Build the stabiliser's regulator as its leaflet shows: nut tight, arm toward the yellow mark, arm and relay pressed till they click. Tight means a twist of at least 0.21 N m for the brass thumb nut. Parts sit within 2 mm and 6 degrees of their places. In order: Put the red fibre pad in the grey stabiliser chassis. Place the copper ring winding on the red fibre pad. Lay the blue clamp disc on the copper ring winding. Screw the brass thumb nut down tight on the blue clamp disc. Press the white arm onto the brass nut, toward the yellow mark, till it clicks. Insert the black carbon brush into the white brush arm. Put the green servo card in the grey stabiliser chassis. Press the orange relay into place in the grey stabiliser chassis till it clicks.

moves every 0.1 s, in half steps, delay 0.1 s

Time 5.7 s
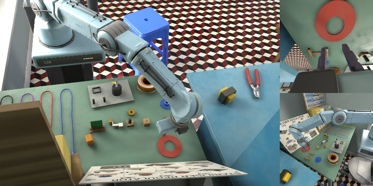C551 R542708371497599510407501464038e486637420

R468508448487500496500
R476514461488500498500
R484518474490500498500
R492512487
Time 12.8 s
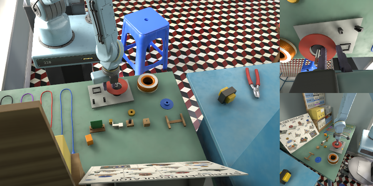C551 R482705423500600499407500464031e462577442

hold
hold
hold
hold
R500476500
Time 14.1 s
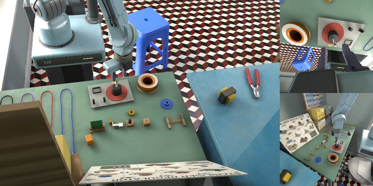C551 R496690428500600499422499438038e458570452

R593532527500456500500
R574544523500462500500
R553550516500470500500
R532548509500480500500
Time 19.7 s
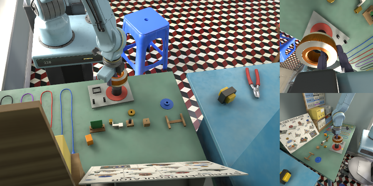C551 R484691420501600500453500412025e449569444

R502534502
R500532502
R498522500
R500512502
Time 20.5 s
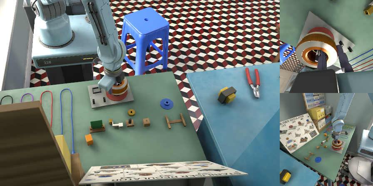C551 R484704420501600500453500412025e458577438

R498500502
R498502500500500498515
R500500500
hold
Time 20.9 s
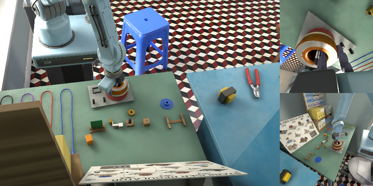C551 R484705420501600499453500412025e459578437

R498500500502500500493
hold
hold
hold
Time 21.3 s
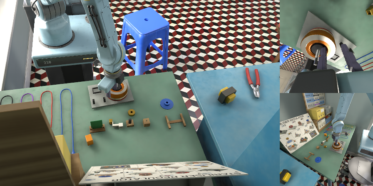C551 R484705420502600500453501412026e458578437

hold
R500500502500500500508
hold
hold
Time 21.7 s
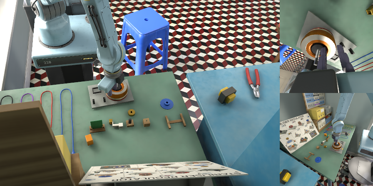C551 R484705421502600500453501412030e458578437

hold
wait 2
R500476500
R500452500
R500440500
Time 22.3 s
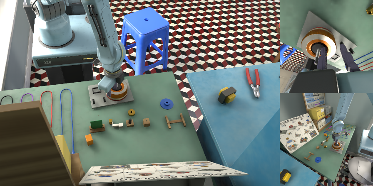C551 R484703421502600500453501412033e457577438

R506444499500498502504
R528456498500496502500
R554468496500494500500
R582484494500492500497
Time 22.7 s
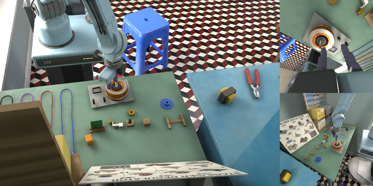C551 R487691420501600500454500411037e451570443

R600496493500492502500
R610508494500492502500
R610516494500492500500
R610524494500492500500
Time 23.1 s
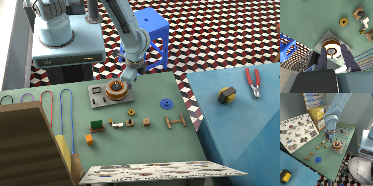C551 R507690419500600500459500409034e461576443

R606532494500492500500
R594540494500492500500
R578544494500494500500
R560548495500496500500
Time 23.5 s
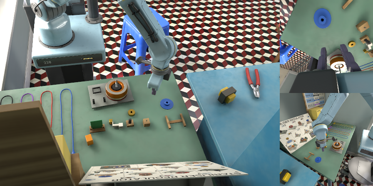C551 R530697418499600500465500406034e476589441

R542550496498496498500
R526548498498496498500
R512538500500498500500
R504522499
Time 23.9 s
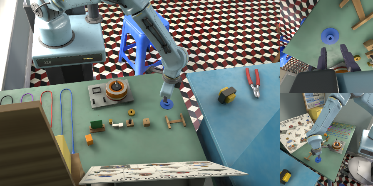C551 R541708418499600500469500405034e485602439

hold
hold
hold
hold
R504514499
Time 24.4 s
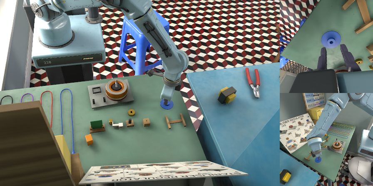C551 R541710418499600500469500405034e486603439

R506528499
R504532499
R502526500
R499514496500498498500
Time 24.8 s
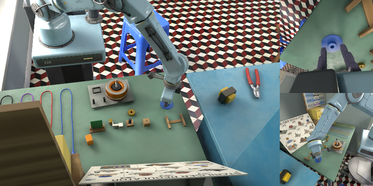C551 R542716417499600500468500405034e488608438

R497506492
hold
hold
hold
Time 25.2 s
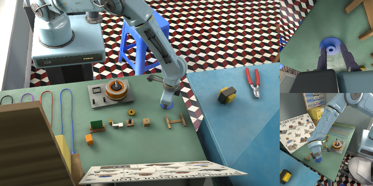C551 R541717416500600500469500405034e487608437

hold
R500500500500500500466
hold
hold
hold
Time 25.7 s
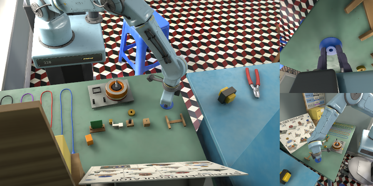C551 R541717417500600500469500405023e487608437

hold
hold
R500496500
R500488500
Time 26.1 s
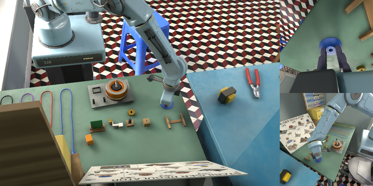C551 R541717417500600500469500405022e487608437

R496468501
R490442501
R473424506
R449418512
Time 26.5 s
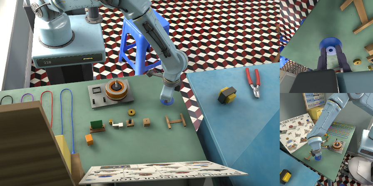C551 R539705417500600500469500405022e482599439

R430426517
R416440519
R404454520
R400468521
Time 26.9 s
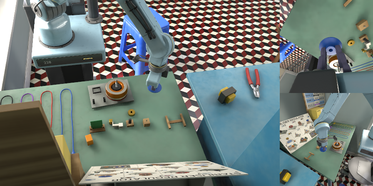C551 R523692420500600500469500405022e472585442

R396478523
R396488523
R406496520
R419504516
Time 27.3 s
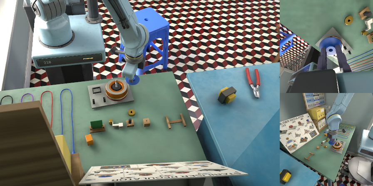C551 R499688425500600500469500405022e456571446

R435514514
R453520511
R473518506
hold
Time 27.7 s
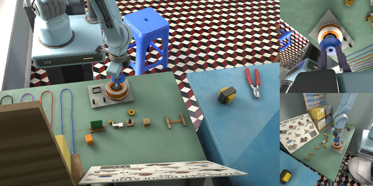C551 R488692428500600500469500405022e452569446

R498502500
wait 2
R500502500
R498506500500502500500
R498508500
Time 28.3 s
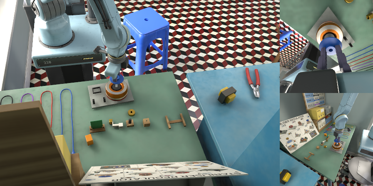C551 R487692428500600500469500405022e453570446

R498510500
R500512500
R500512500
R500512500
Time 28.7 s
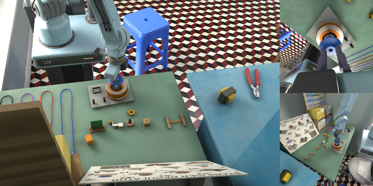C551 R487695428500600500468500405022e454571445

R500512500
R500510500
R500510500
R500512500
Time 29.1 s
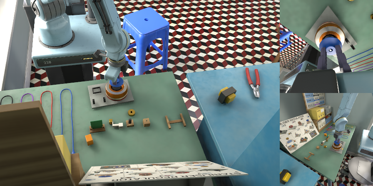C551 R487697428500600500468500405022e456573444

R500512500
R500510500
R500510500
R500510500
